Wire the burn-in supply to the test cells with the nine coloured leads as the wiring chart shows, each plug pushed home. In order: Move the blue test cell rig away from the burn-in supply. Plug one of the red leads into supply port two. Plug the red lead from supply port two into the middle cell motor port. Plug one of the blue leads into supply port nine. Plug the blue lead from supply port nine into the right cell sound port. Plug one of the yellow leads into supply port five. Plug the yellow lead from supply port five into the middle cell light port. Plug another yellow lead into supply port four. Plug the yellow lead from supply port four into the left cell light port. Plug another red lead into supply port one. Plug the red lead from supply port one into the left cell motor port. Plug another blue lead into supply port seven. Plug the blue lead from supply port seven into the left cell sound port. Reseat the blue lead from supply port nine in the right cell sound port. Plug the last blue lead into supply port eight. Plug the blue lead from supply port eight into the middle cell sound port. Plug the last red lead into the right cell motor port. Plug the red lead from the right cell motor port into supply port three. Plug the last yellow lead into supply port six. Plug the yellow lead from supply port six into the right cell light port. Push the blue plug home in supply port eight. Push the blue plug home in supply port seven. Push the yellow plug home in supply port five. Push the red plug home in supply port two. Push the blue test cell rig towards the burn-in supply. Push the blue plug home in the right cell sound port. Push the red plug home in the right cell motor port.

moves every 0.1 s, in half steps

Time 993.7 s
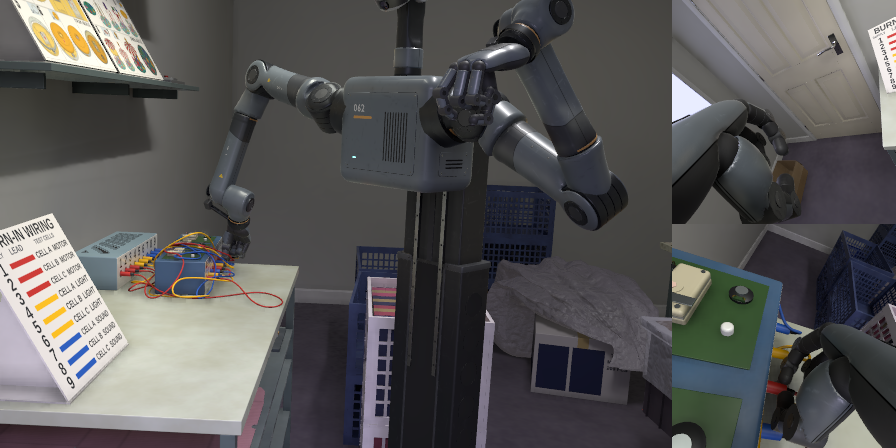C509 R424610764471595490524517596000t517535607i525557609m506544568r487540560e451477744 L549500516484598489580519557010t518472607i526435609m506456575r487460567e618530564

R494500498m500500497r500501497
R489500498
R485500497t501507497i499493496m500500497
R485500497t502508497i499491496m500501498r500501499
Rt503509496i499490494m500501498
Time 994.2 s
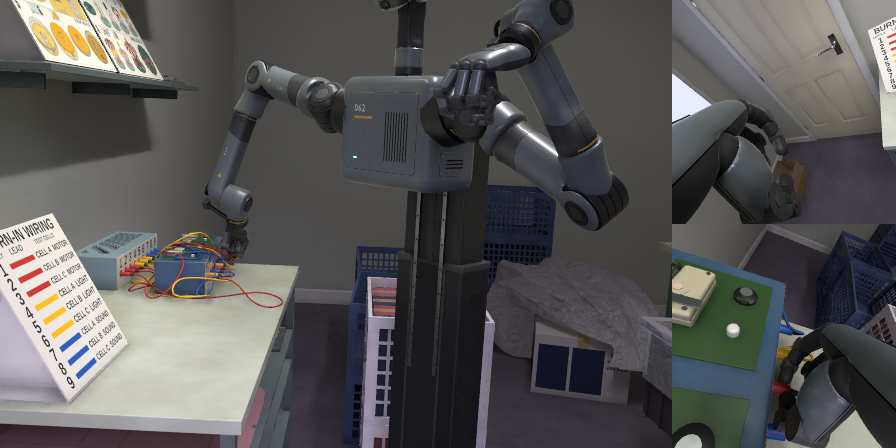C509 R423610764472595490524517596000t515536607i525557609m506545564r487542557e451477744 L549500516484598489580519557010t518472607i526435609m506456575r487460567e618530564

Ri499489494r500501499
R494500498t504511495i499488493
Rt502505498i499494497
Rt500500499i500499500
Rt500499500i500501500r500500501
Rt500498500i500502500
Rt500497501i500503500
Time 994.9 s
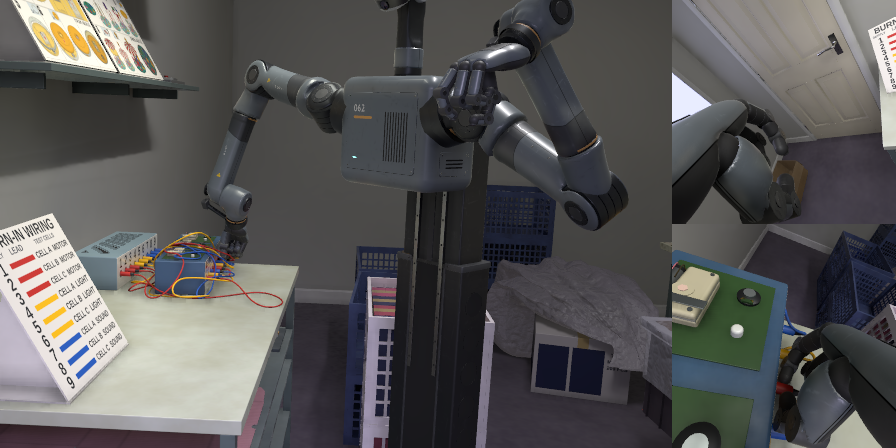C509 R422610764471595490524517596000t515535606i525559609m506545563r486542557e451477744 L549500516484598489580519557010t518472607i526435609m506456575r487460567e618530564

R498502499t500497500
Rt500497500i500502500
hold
R499496502t500498500
R502484501
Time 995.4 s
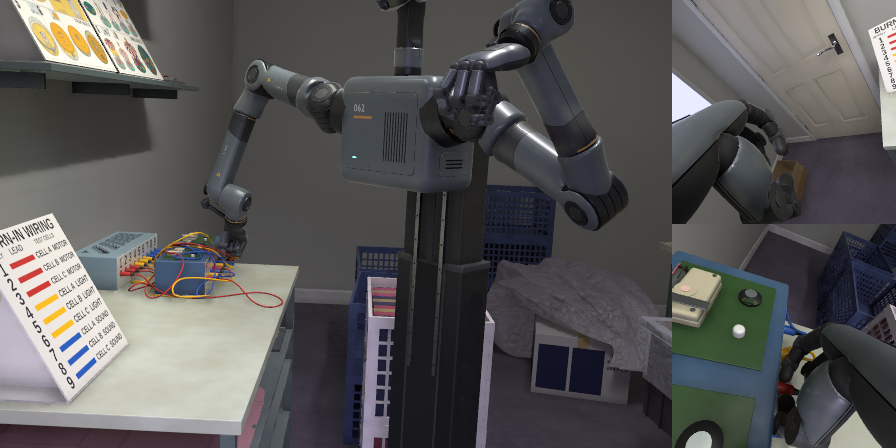C509 R422609763471595490523517596005t515532606i525561609m506545563r486542557e451477744 L549500516484598489580519557010t518472607i526435609m506456575r487460567e618530564

R504474501t500495501i500505500m500499503r500499502
R513472499500498500500t501496501m500500506r500499505 L500500500
R526476494500496500500i500503500m500500506r500498506 L503500499
R544484489502492501500t502499500m500500506r500499506
R552488487503490502500t501499500m500500505r500499505
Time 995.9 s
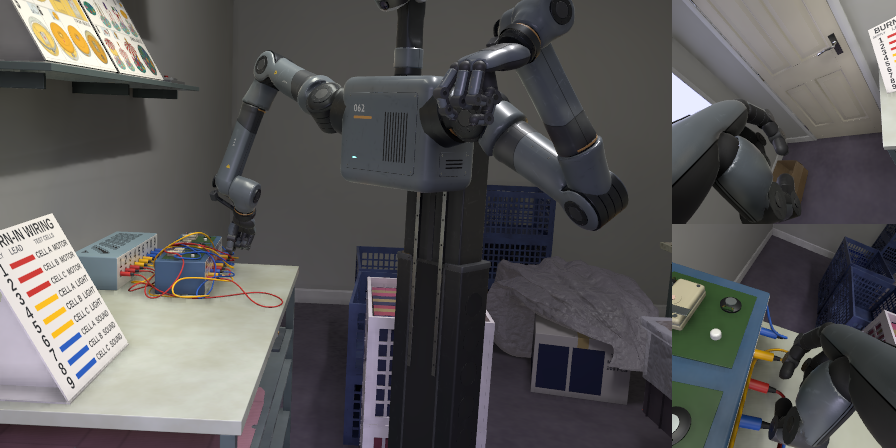C509 R430603762471595490519516597010t517528607i526565609m506544571r487540564e457470746 L549500516484598489580519557010t518472607i526435609m506456575r487460567e618531564

R548492487502490501500m500499505
R531494490
R512498496500498500500
R503500499
hold
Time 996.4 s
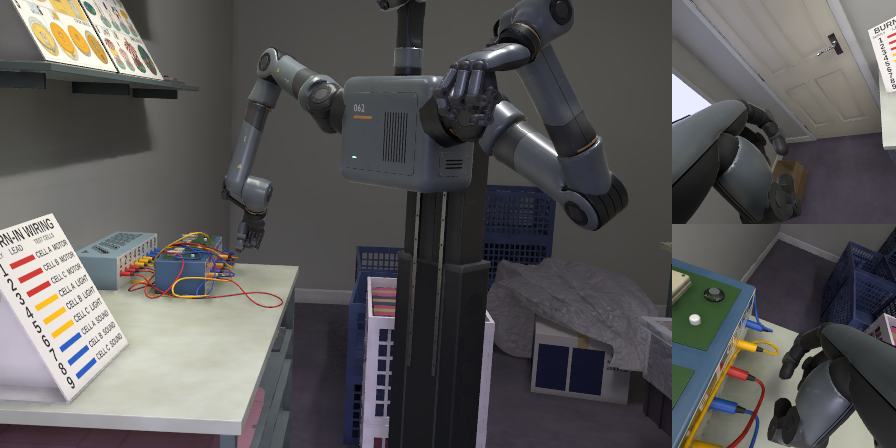C509 R435602760471595489515516598010t517528607i526565609m506544575r487540566e459468747 L549500516484598489580519557010t518472607i526435609m506456575r487460567e618531564

hold
R479502510500504500500i500499500
R460506516501508498500t501504499i500496498m500500499r500500499
R453512516501510498500t500502500i500498500m500501500r500500501
R457516514500510500500t501503499i500497499m500500499r500500499
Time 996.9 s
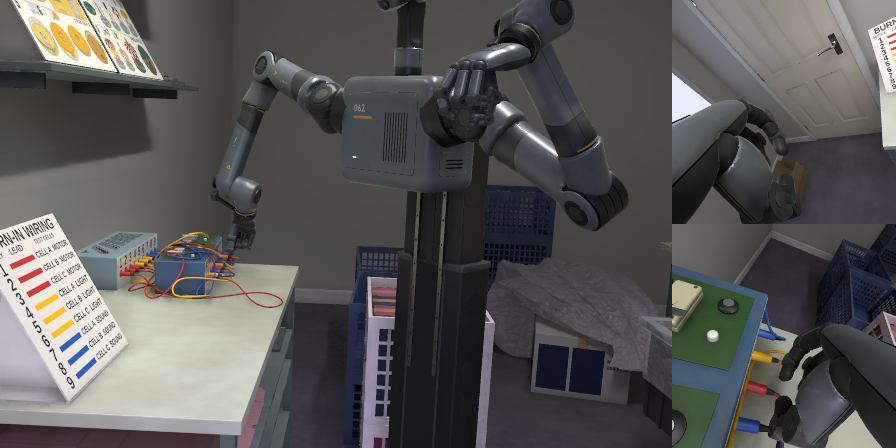C509 R427604763471595491521515597007t517530607i525562608m506544574r487540566e456471746 L549500516484598489580519557010t518472607i526435609m506456575r487460567e618531564

R472520510t501506498i500494498m500500498r500500498
R489520505t500499500i500500501m500500501r500500501
R497520501500500500500t500502499i500497499m500500499r500500499
R500520500t499498502i500503502m500500502r500500502
R500512500i500502501
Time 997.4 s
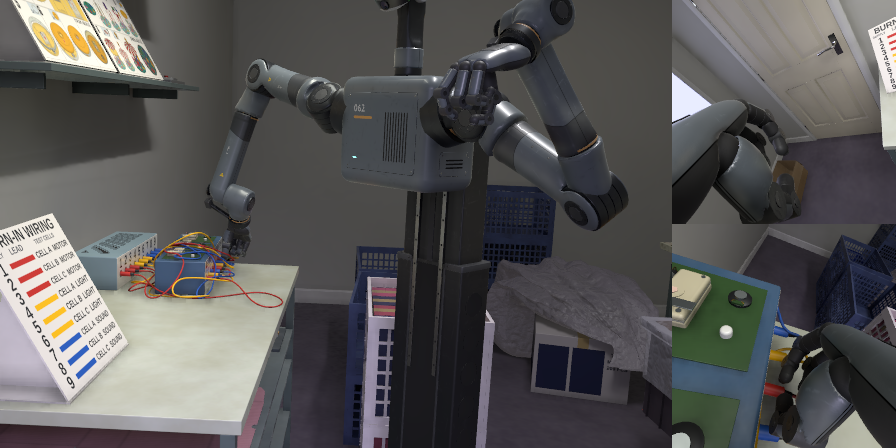C509 R425609764471595492523515596004t517532607i525560608m506544574r487540566e451476745 L549500516484598489580519557010t518472607i526435609m506456575r487460567e618531564

Rr500500501
R498500499
Rt500503500i500497500 L500500500
Rt500506500i499495500
hold
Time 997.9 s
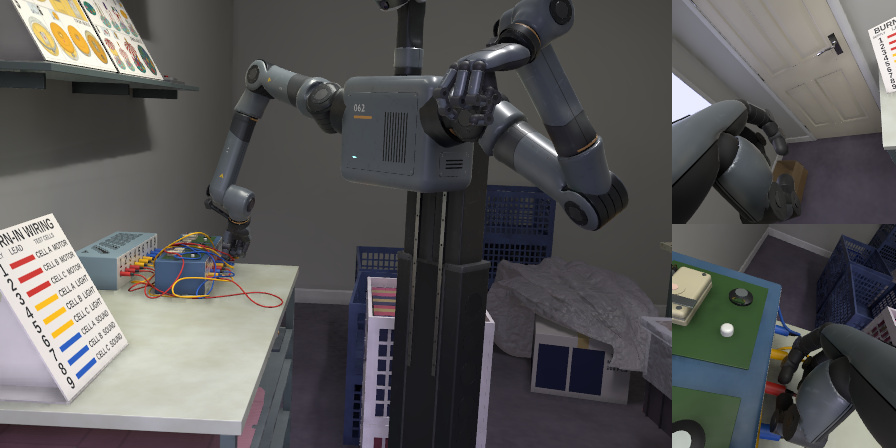C509 R424609764471595492523515596000t517535608i525558609m506544575r487540567e451477744 L549500516484598489580519557010t518472607i526435609m506456575r487460567e618530564

Ri499495500
Rt500499499i500499499
Rt501504497i500495496m500500498r500500498
Rt502509494i499490493m500500497r500500497
Rt502513493i499488492
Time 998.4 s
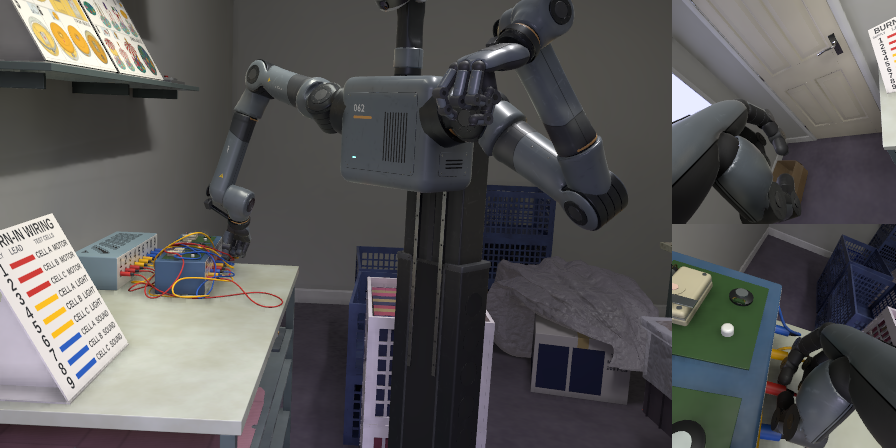C509 R424609764471595492523515596000t517535607i525557609m506544573r487540565e451477744 L549500516484598489580519557010t518472607i526435609m506456575r487460567e618530564

Rm500500497r500500497
Ri499487493m500500497r500500497
Rm500500497
Rm500500497r500500497
Ri499487492m500500497
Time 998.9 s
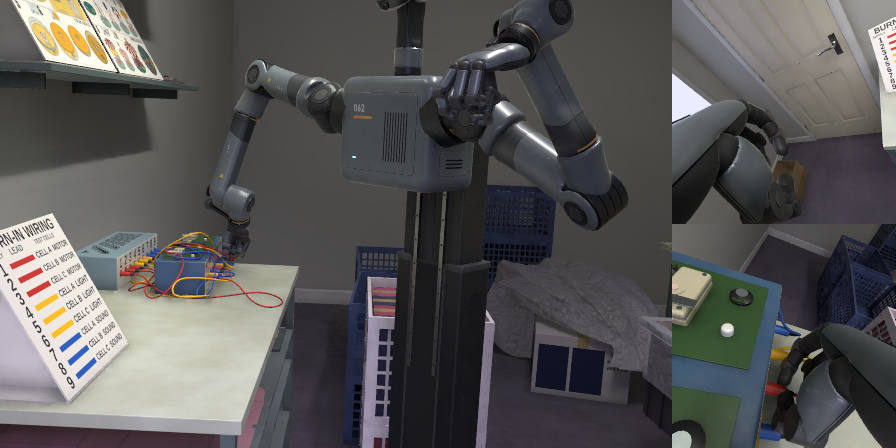C509 R424609764471595492523515596000t517535607i525557609m506544569r487540561e451477744 L549500516484598489580519557010t518472607i526435609m506456575r487460567e618530564

hold
R496500499m500500497r500501497
R491500499
R487500498
R487500498m500501498r500501499
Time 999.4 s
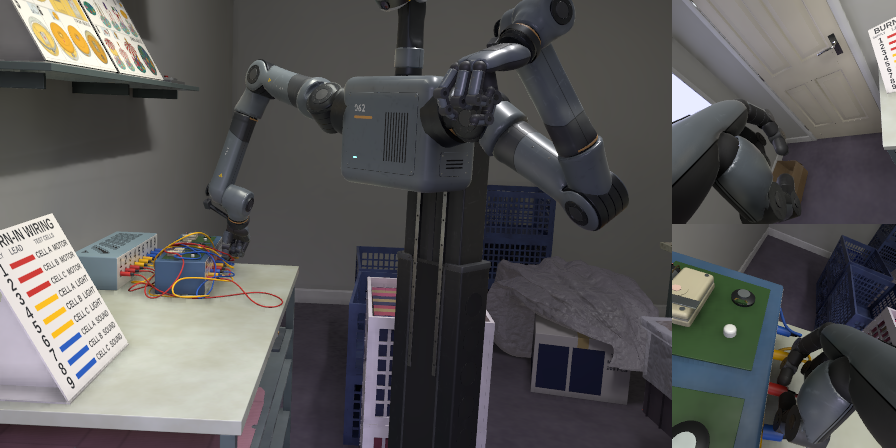C509 R424609764471595492523515596000t515536607i525557609m506544565r487541557e451477744 L549500516484598489580519557010t518472607i526435609m506456575r487460567e618530564

R487500498
hold
R494502498
Rt504509496i499490493r500501500
Rt502503499i500496498r500501500
R497500498t500499500i500501500r500499500
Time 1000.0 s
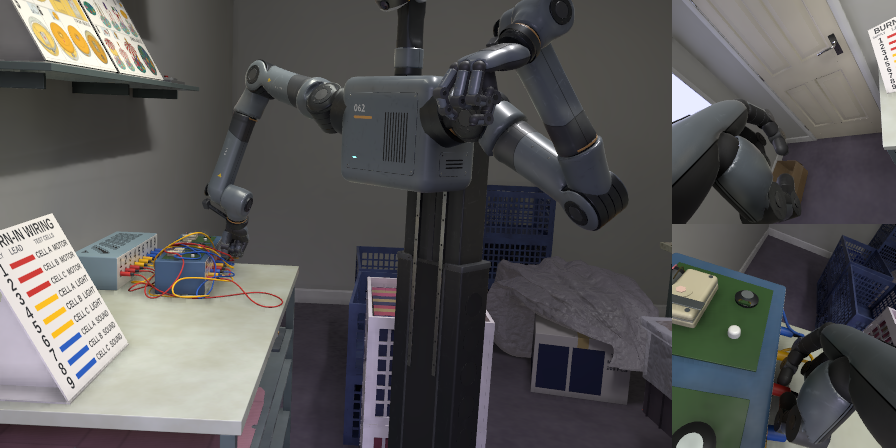C509 R423609764471595492523515596000t515536607i525557610m506545564r486543557e451477744 L549500516484598489580519557010t518472607i526435609m506456575r487460567e618530564

Rt500498500r500499500
Rt499497500i500502500
Rt499497500i500503500
Rt500498500
Ri500502500
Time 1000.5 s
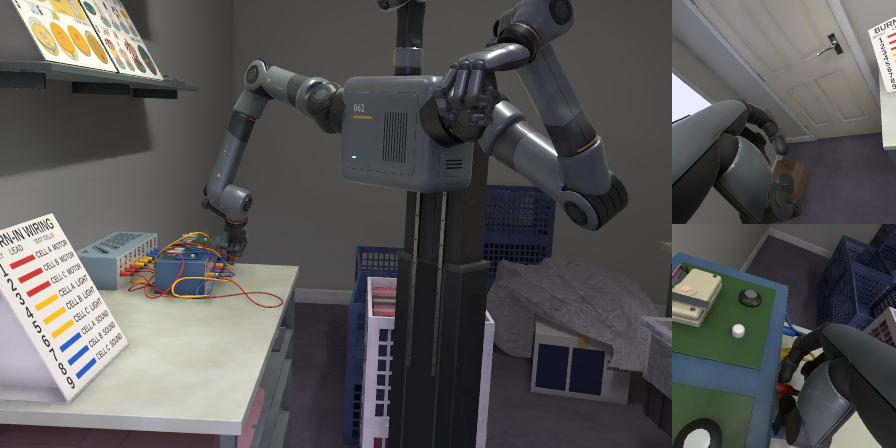C509 R422609764471595492523515596004t514533607i525561610m506545564r487542557e451477744 L549500516484598489580519557010t518472607i526435609m506456575r487460567e618530564

R502498501i500502500m500500501r500500501
R502488501t502500501i500501500m500499505r500499505
R502478501t502498501i500502500m500500506
R507474500t502495500i500503499m500500506r500499506
R517474497500498500500t501496500m500500506r500500505
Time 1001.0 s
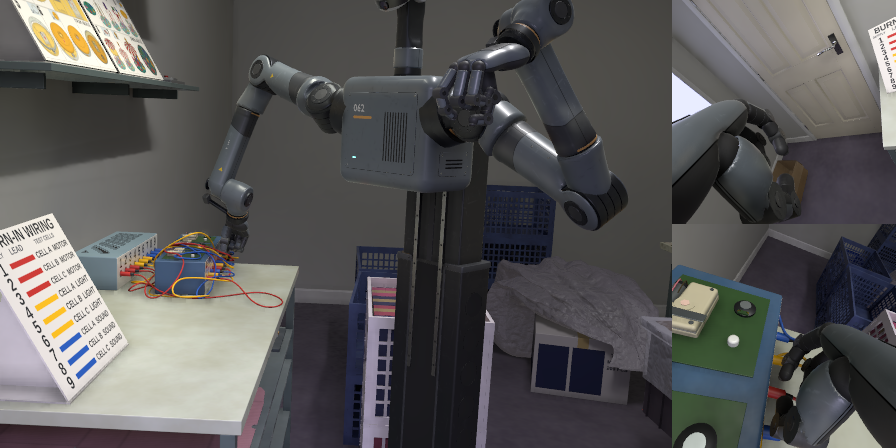C509 R424605764471595492523515596008t516530607i525564609m506545570r487540563e454473745 L549500516484598489580519557010t518472607i526435609m506456575r487460567e618530564

R536480490500492500500t501497500m500499505r500500504
R553488486500490500500r500500503
R552492487499490502500
R540494491499492502500m500500501e519490508
R523496494
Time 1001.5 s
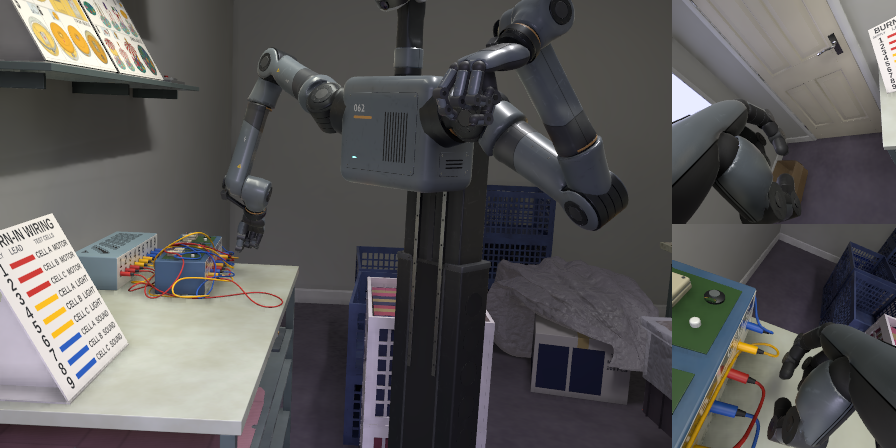C509 R435602760471595489515516598010t517528607i526565609m506544575r487540567e459468747 L549500516484598489580519557010t518472607i526435609m506456575r487460567e618530564

R505500496500498500500
R500502500
hold
R500494500500502500500
R505468496507508500500
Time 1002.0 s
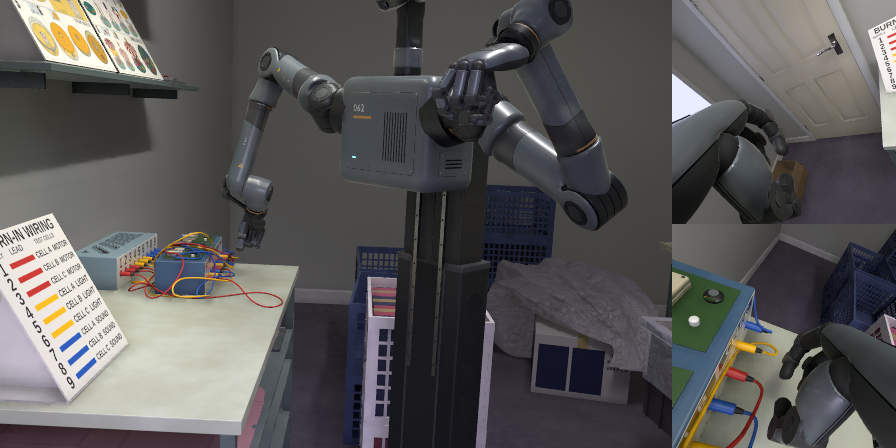C509 R436601760471595490516515598010t517528607i526565609m506544575r487540567e460468748 L549500516484598489580519557010t518472607i526435609m506456575r487460567e618530564

R511444488513512499500
R511434466512512501500
R509440441507510500500
R506464424503504499500
R503486415497496501500
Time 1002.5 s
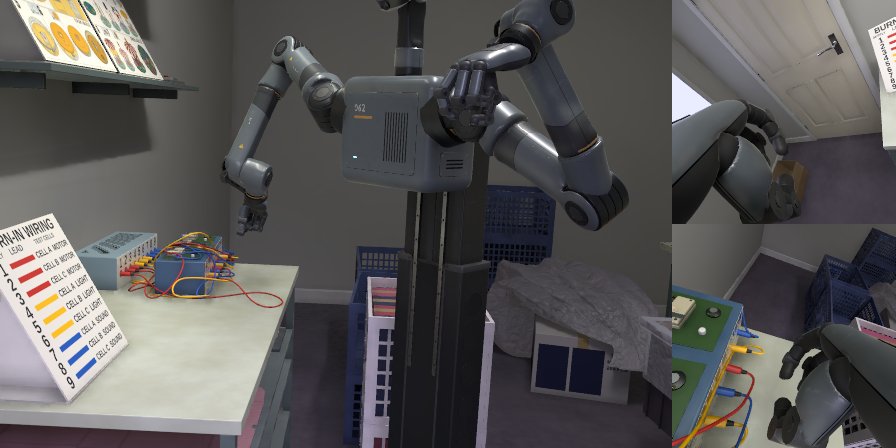C509 R438587747471596499522508597010t517528607i526565609m506544575r487540567e468461748 L549500516484598489580519557010t518472607i526435609m506456575r487460567e618530564

R499496410493494500500
R502498409493494500500
R503498410493494500500
R502498412493492500500
R501498423494494501500
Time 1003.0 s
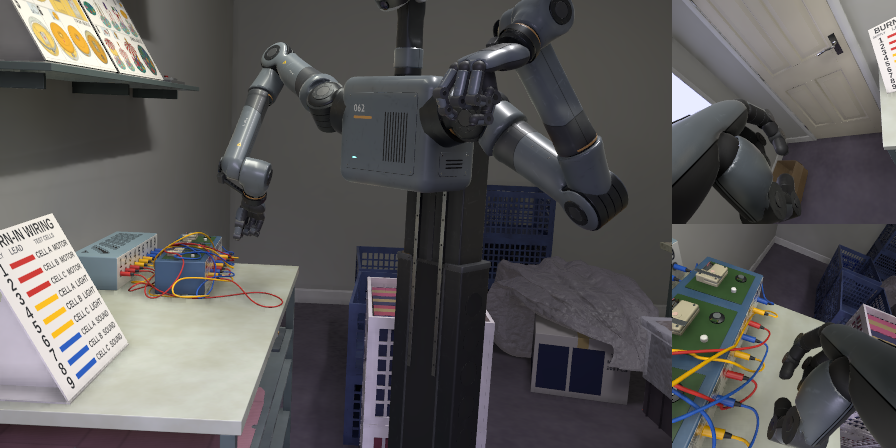C509 R439586723471595491516514598010t517528607i526565609m506544575r487540567e461465747 L549500516484598489580519557010t518472607i526435609m506456575r487460567e618530564

R501498438494496501500
R499500466
hold
R500500500
hold
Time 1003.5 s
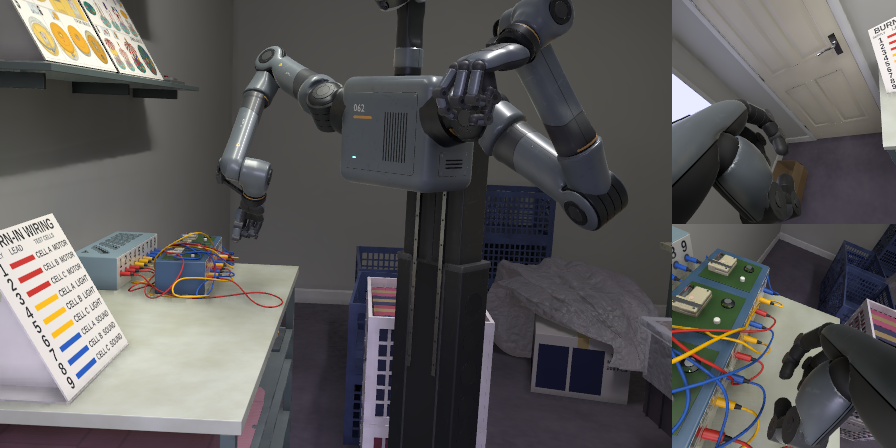C509 R439586716471595489515516598010t517528607i526565609m506544575r487540567e457468746 L549500516484598489580519557010t518472607i526435609m506456575r487460567e618530564

R499496502
R495480507504510501500
R490460515508522498500
R474438528511530498500e539482514
R455426537513532499500e544482518
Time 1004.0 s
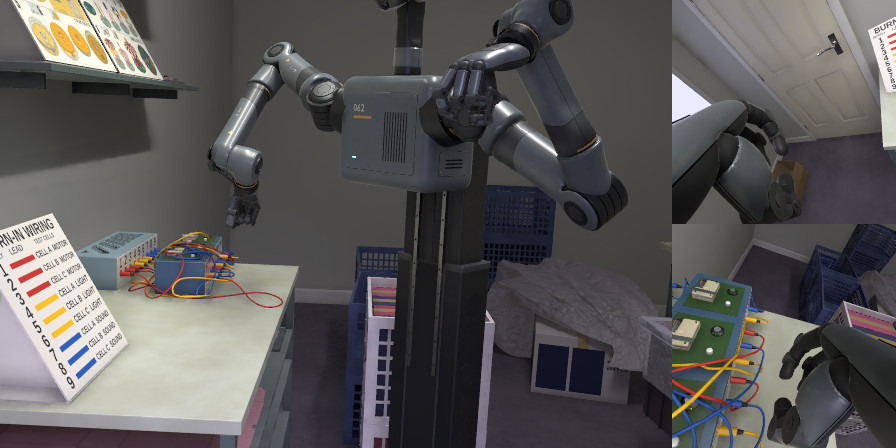C509 R434575721471596500532509594010t517528607i526565609m506544575r487540567e463465748 L549500516484598489580519557010t518472607i526435609m506456575r487460567e618530564

R429432541510520500500e534486511
R404446541e520492506
R392462538499496497500
R388474533497492498500
R399494523495488497500
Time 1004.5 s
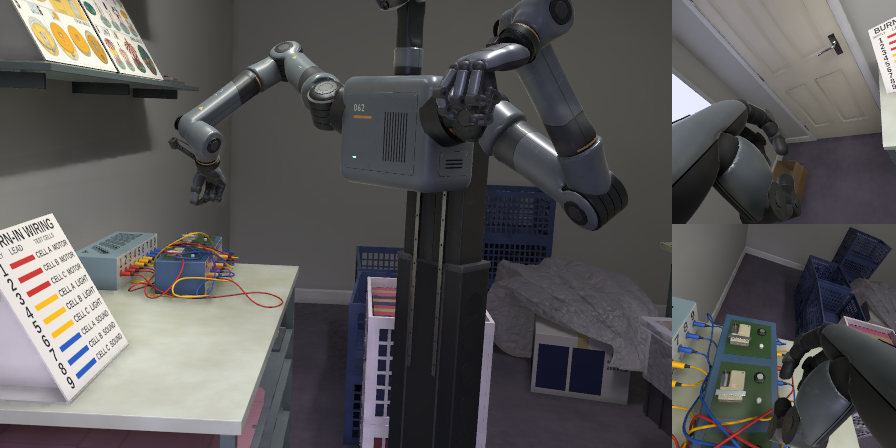C509 R408564731473596502533507594010t517528607i526565609m506544575r487540567e466464749 L549500516484598489580519557010t518472607i526435609m506456575r487460567e618530564

R412510515493488495500
R418522510493486493500
R421528506491486492500
R432528504492486494500
R447524503493488495500
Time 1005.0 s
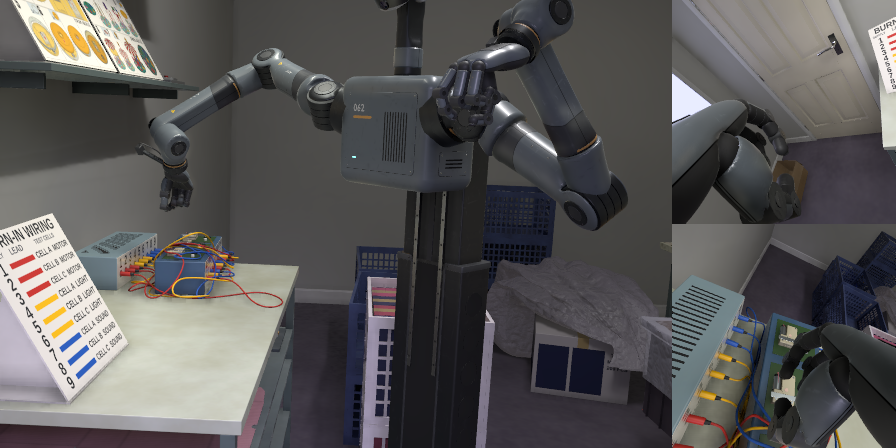C509 R387570733480598492522512597010t517528607i526565609m506544575r487540567e455469745 L549500516484598489580519557010t518472607i526435609m506456575r487460567e618530564

R473514501
R493504500
hold
hold
hold
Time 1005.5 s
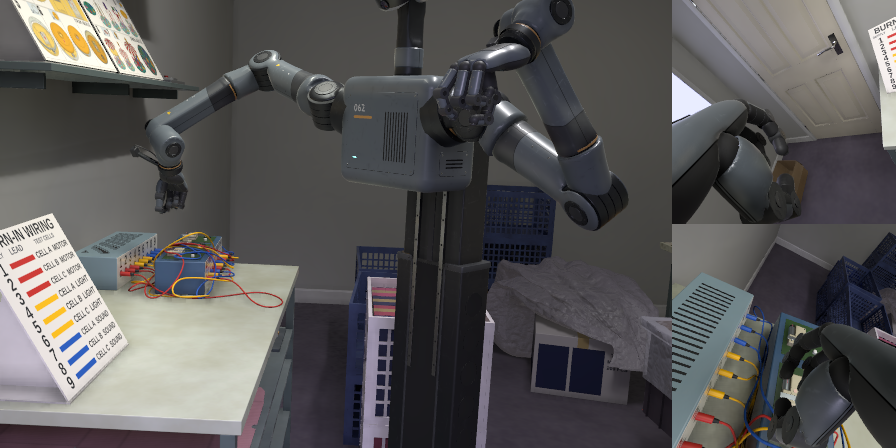C509 R385571733481598491521513597010t517528607i526565609m506544575r487540567e453471744 L549500516484598489580519557010t518472607i526435609m506456575r487460567e618530564

hold
R500502500
hold
hold
R500500500
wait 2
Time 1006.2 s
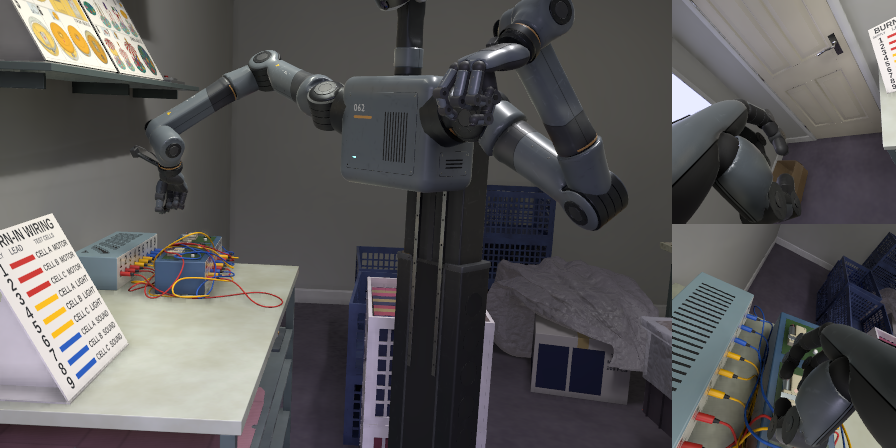C509 R385572733480598491521513597010t517528607i526565609m506544575r487540567e453471743 L549500516484598489580519557010t518472607i526435609m506456575r487460567e618530564

R505480482502500504500t500494500i501506500
R513458460504500508500t500489500i501511500
R520438439507502515500t500485504i501516505
R527426422510502517500t500483512i501518513
R531432415510500514500t499483515i501518515
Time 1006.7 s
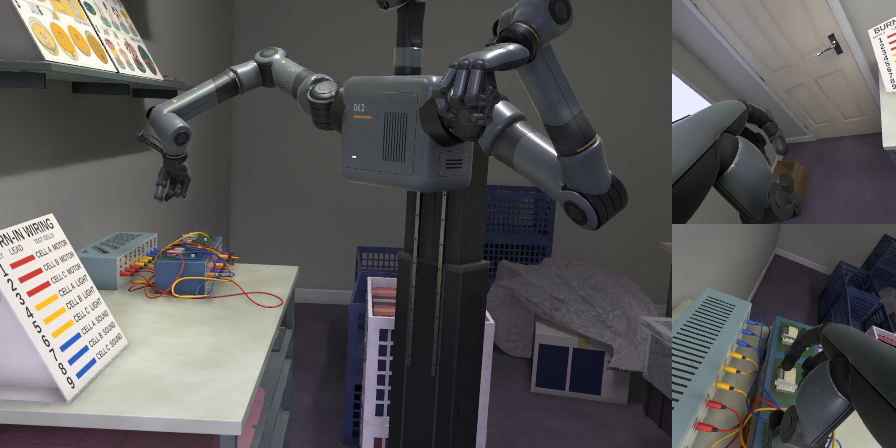C509 R389559720471596496520510597033t517513612i527581615m506544575r487540567e456468745 L549500516484598489580519557010t518472607i526435609m506456575r487460567e618530564

R531450415507498512500t500481512i501514511
R534470419503496507500t500483505i501515504
R534482422502494504500t501487500i501511500
R536492426501492503500t500491498i501509498
R539496425499492502500
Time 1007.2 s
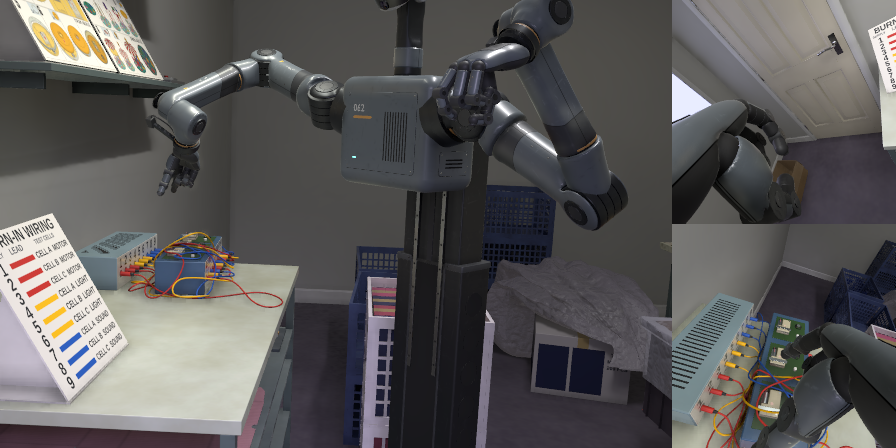C509 R398551699465593498515508599068t517490623i529604624m506544575r487540567e451469742 L549500516484598489580519557010t518472607i526435609m506456575r487460567e618530564

R540496423500492500500
R539496422500492500500
R537498424499494502500
R537498424499494502500e457514456
R539498425500492500500
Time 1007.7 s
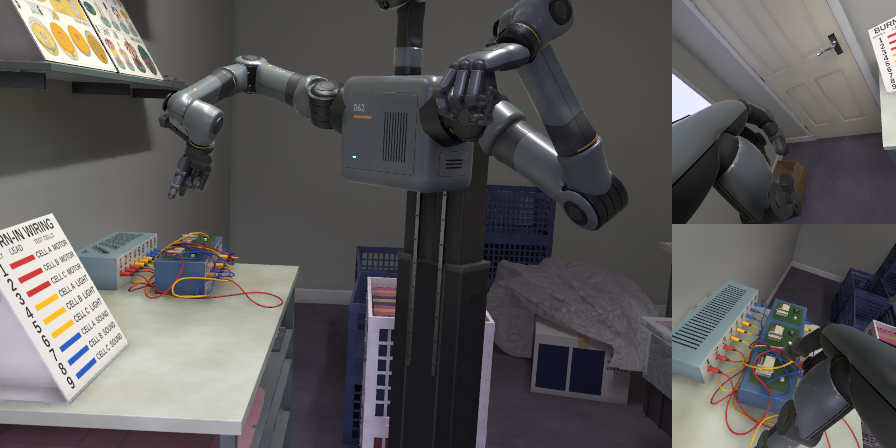C509 R410550676464593495508508599070t517487622i529602625m506544575r487540567e438475730 L549500516484598489580519557010t518472607i526435609m506456575r487460567e618530564

R539496425500492500500
R539498425500492500500
R538498427499492502500
R534498436499494502500
R526498452500496500500
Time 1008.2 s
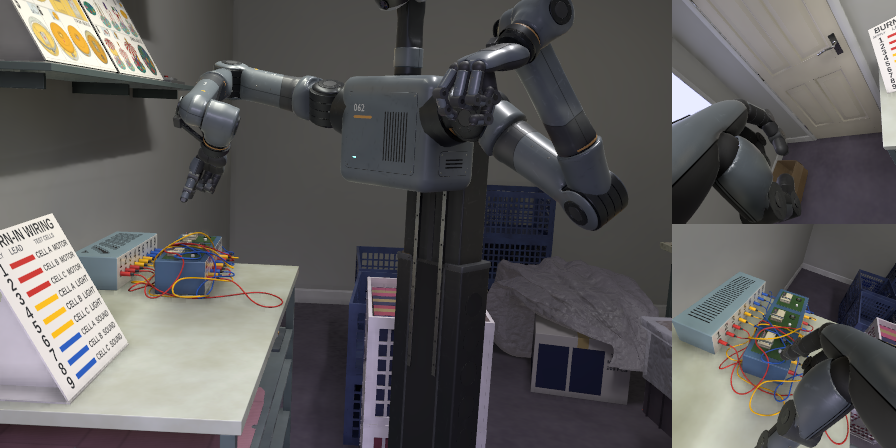C509 R419549659463593493501508600070t517487622i529602625m506544575r487540567e430479717 L549500516484598489580519557010t518472607i526435609m506456575r487460567e618530564

R514500473
hold
R500500500
hold
hold
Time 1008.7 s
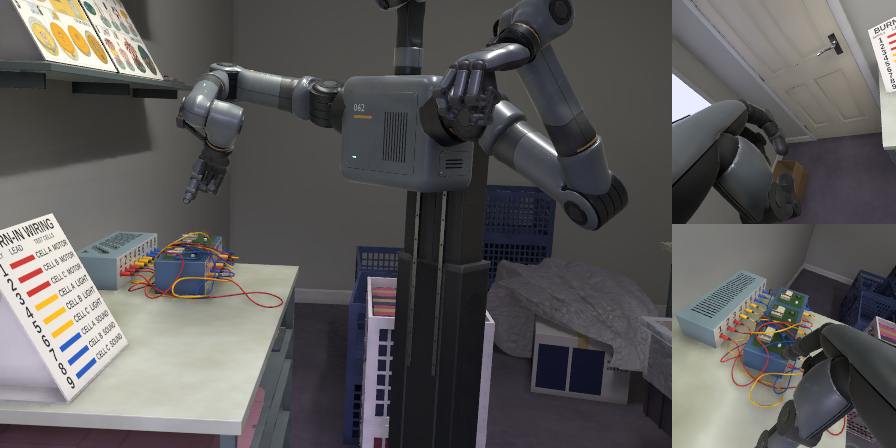C509 R421549655463593492500508600070t517487622i529602625m506544575r487540567e429481713 L549500516484598489580519557010t518472607i526435609m506456575r487460567e618530564

hold
hold
hold
hold
hold
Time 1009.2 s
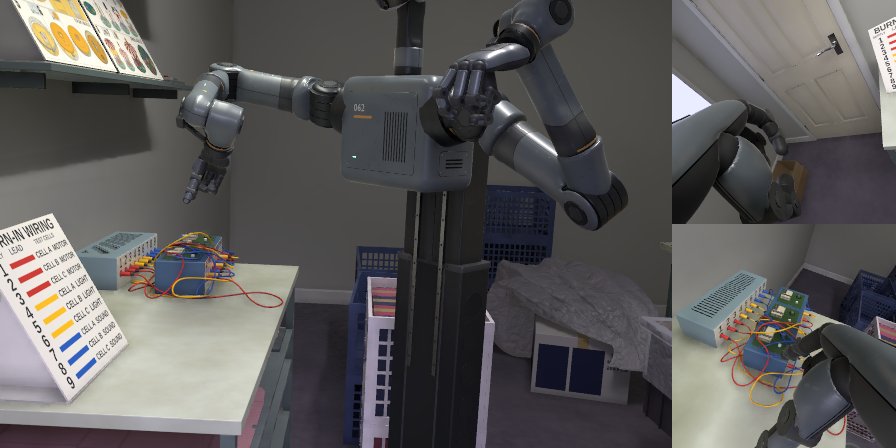C509 R421549655463593492500508600070t517487622i529602625m506544575r487540567e429481714 L549500516484598489580519557010t518472607i526435609m506456575r487460567e618530564

hold
hold
hold
hold
hold
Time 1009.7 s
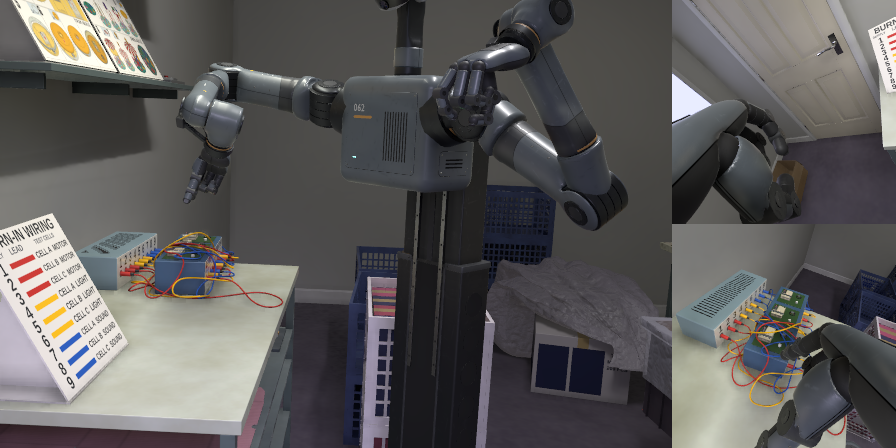C509 R421549655463593492500508600070t517487622i529602625m506544575r487540567e429481714 L549500516484598489580519557010t518472607i526435609m506456575r487460567e618530564

done
